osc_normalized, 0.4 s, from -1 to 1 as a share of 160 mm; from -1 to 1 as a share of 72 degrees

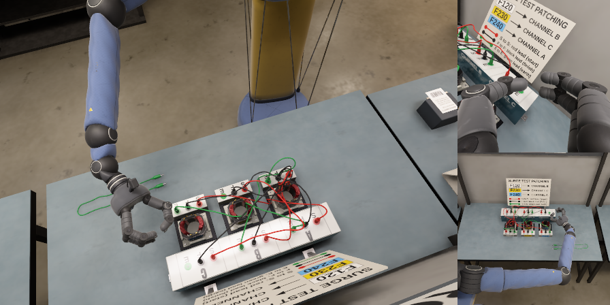R 976 -628 213, 81 57 -14, 57 -70 42, 20, tips 0 -22 159, 15 21 160, -15 21 160. Base. Camera 1163 -426 992, -46 2 -89, 14 99 -5

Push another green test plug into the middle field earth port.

[-0.367, -0.087, 0.069, -0.523, -0.165, 0.165, 0.73, 0.000, 0.000, 0.000, 0.000, 0.000, 0.000, 0.000, 0.000, 0.000, 0.000, 0.000, 0.000]
